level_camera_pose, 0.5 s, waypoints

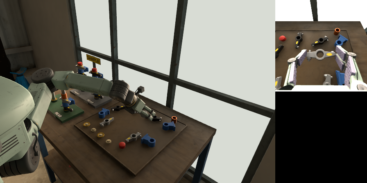R 45 515 747, 45 74 49, 74 0 -68, 85. Base. Camera 1443, 1 47 88, 100 -2 0
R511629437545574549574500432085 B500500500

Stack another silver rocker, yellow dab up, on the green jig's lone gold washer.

R472613457545574549574500432075
